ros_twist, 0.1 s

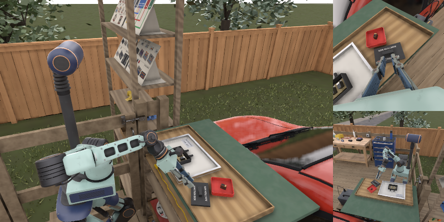R 422 -255 949, 60 -24 -76, -37 -93 0, 21. Camera 119 -931 1678, 25 85 -46, 96 -27 1

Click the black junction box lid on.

twist: {linear: {x: 0.058, y: -0.017, z: -0.030}, angular: {x: 0.00, y: 0.00, z: 0.09}}
gripper: {position: 0.060}
